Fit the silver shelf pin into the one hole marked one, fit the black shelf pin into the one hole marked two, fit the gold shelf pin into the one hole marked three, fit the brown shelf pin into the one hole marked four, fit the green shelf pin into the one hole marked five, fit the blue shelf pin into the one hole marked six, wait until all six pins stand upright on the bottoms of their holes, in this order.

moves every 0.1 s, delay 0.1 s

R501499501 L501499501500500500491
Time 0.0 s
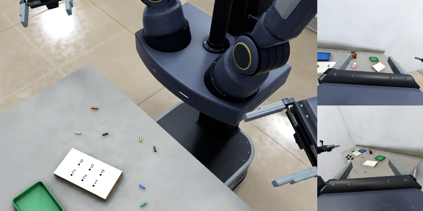C552 R428635430517507402403519484110e465571506 L543623326404507471470477593110e582564397

L499500502499501499500
L496502503498504497475
R500500500 L485507508498507495500
R500500500 L471515516497509493466
L460520523497509493500
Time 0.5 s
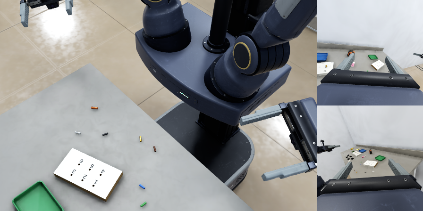C552 R428635430517507402403520484110e465571506 L539625328403511477476480595086e583564397

L457522525497508493487
L457523525497507494500
L459523524498506495491
L459523523499506496500
L458523524498505496493
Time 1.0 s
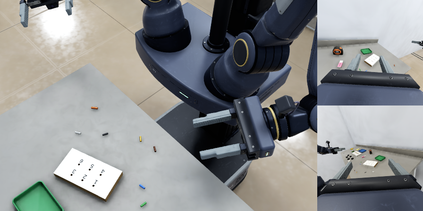C552 R428635430517507402403520484110e465571506 L517637340403521490487487598057e584565397

L459524524498505495500
L459524524498505495492
L459524523498505496500
L459524523498505496492
L460524522499505496500
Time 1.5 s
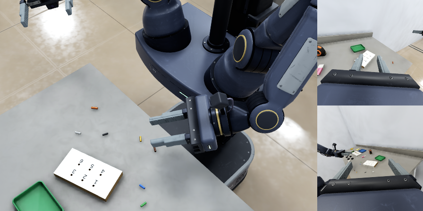C552 R428635430517507402403520484110e465571506 L494649353404528498496492600035e585568384

L459524523499505496492e489521454
L459525522498504496500e482523453
L460525522498504496496
L461526523498505496500
L461527523498506496500
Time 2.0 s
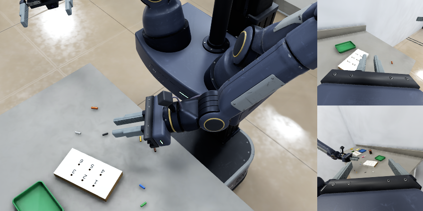C552 R428635430517507402403520484110e465571506 L472663364406535506504495600022e577579361

L461527522498506495500
L461528521498506495500
L463530520497506494500
L464533520497508494500
L473528515497508494500
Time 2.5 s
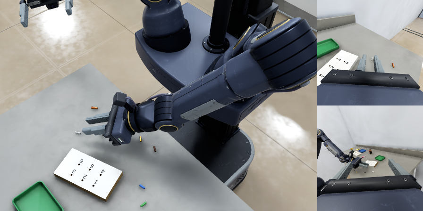C552 R428635430517507402403520484110e465571506 L452678376411544515516498599022e552590350

L485522508497506494500
L495512503498504496500
hold
hold
L501499500
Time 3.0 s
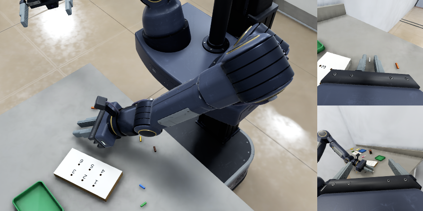C552 R428635430517507402403520484110e465571506 L445686379416550521524500597022e541596348

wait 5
L502499501
hold
hold
L501499500500500500497
L500500500
L500502500
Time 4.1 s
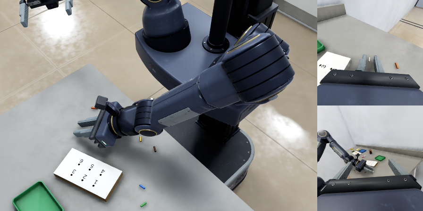C552 R428635430517507402403520484110e465571506 L446686379416550521524500597022e541596348

L500505500
L500506500500500500497
L500505500
L501503500
L501502500
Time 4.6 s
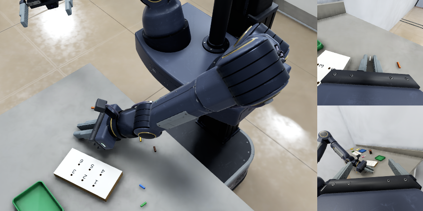C552 R428635430517507402403520484110e465571506 L445689379416550521524500597016e539597348

hold
hold
L501500500500500500497
hold
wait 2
L501500501500501500497
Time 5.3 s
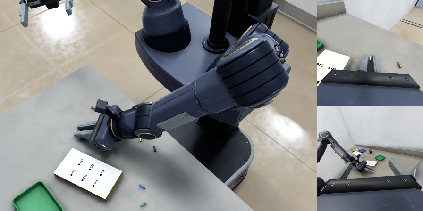C552 R428635430517507402403520484110e465571506 L445689379416550521524500597013e539598347

hold
L501500501500500500497
Le501503498
L501500501500500500497
hold
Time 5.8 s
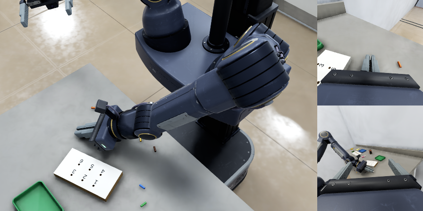C552 R428635431517507402403520484110e465571506 L445689379416550521524500597005e539598347

hold
L501500501500500500507
hold
hold
hold
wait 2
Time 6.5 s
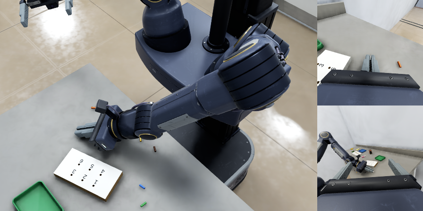C552 R428635430517507402403520484110e465571506 L445689379416550521524500597004e540599347

hold
L501498500498502498490
L501495500496504496500
L501491499493506493500
L501488497490508491500
L502487494488509490500
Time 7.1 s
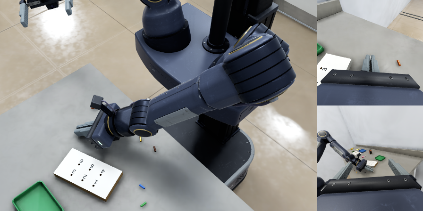C552 R428635430517507402403520484110e465571506 L445687379421558522531505595004e541596348

L504488490487509489500
L506489488487509489500
L506489487487509489500
L507490486488509489500
L507490484488510489500
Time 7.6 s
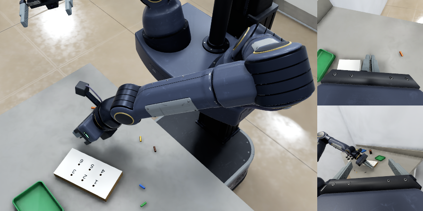C552 R428635430517507402403520484110e465571506 L447681373438576518548519586004e549596345

L508491483488510489500
L509492482488509489500
L509493482488509489500
L509493481487509489500
L509495480487510489500
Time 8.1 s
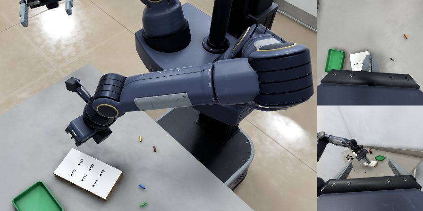C552 R428635430517507402403520484110e465571506 L451677363457590509566525571004e549596345

L509496480488509489500
L509497480488509489500
L509497480487509489500
L509498481487510489500
L509500482487509489500
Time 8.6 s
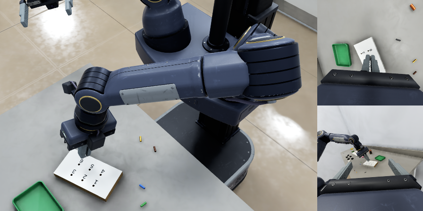C552 R428635430517507402403520484110e465571506 L456676353476597493581524553004e545595348

L509501483488509489500
L508502484487509489500
L507503485487509489500
L507504487487509489500
L506506489487510489500
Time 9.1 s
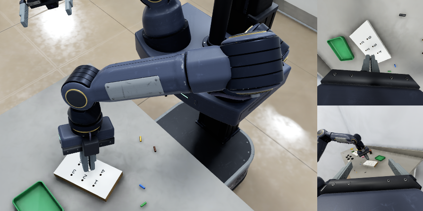C552 R428635430517507402403520484110e465571506 L459677344493596474593516533004e538594350

L505507491488509489500
L504508494488509489500
L503508495488509490500
L502507498491507492500
L502505500494505495500
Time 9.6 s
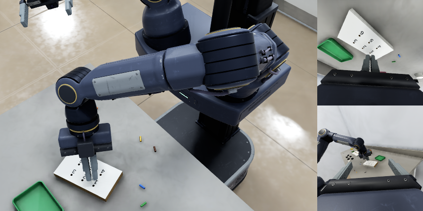C552 R428635431517507402403520484110e465571506 L461681340504589454599503515004e530596354

L501502500497502497500
L501500500
L501499500500500500500
hold
hold
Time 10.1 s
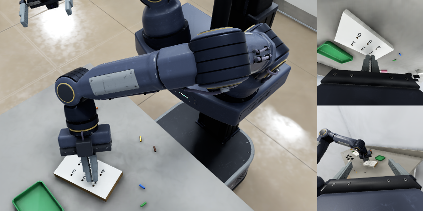C552 R428635431517507402403520484110e465571506 L461682340506587451599500512004e527597355

L501502500499500501500
L500505500
L500506500
L500505500500500501500
L501504500
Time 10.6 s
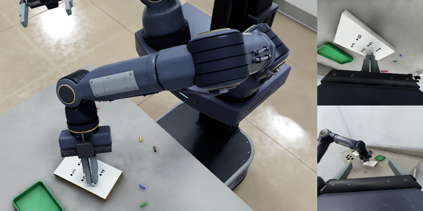C552 R428635431517507402403520484110e465571506 L461684340506586450599501512004e526597355

L502504500
hold
L501501500
hold
hold
L501499500500500500515
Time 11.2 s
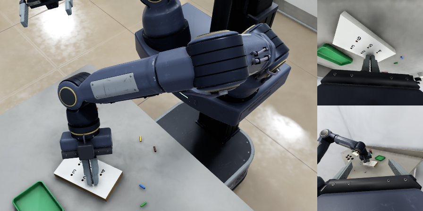C552 R428635431517507402403520484110e465571506 L461686340505586450599501512004e526598355

L501499500500500500506
hold
hold
hold
hold
hold
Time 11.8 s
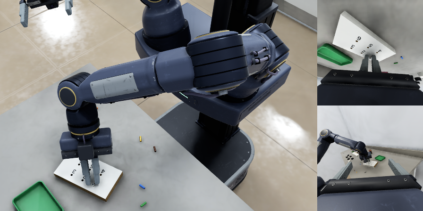C552 R428635431517507402403520484110e465571506 L461686340505586450599501512010e526598355

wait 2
L501496501501498502500
L501493501503496505503
L500489502505492509503
L500486503507489512500
L500485506508488513500
L501486507508488513500
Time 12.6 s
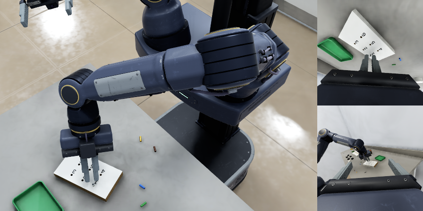C552 R428635431517507402403520484110e465571506 L460682341500590456597511523012e531595354

L501487509508488513500
L501489510508488513500
L501490512508488513500
L501491513508488514503
L501492515508488514500
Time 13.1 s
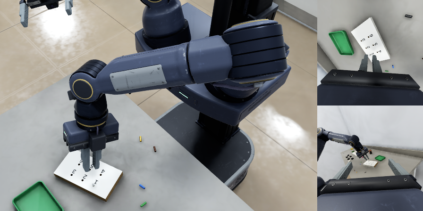C552 R428635430517507402403520484110e465571506 L460676346487594468585528546013e540591353

L502493515508488513504
L502494516508488513500
L502495517508488513500
L502497517508488513500
L502498517508488513500
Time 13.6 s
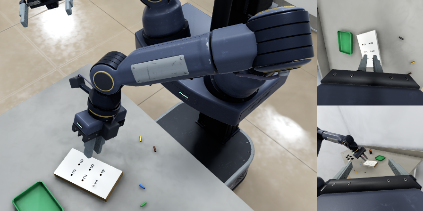C552 R428635430517507402403520484110e465571506 L461672354470593477564538567017e549586355

L503499517508489513500
L503500517508488513503
L503501518508488514500
L503502518508488514505
L503503517508488513500
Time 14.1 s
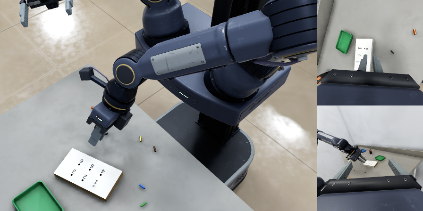C552 R428635430517507402403520484110e465571506 L461672362453586481538539584017e555581359

L503504516508488513500
L503505515508488513500
L503507515508487513500
L503508515508487513500e494514483
L502508513508488514500
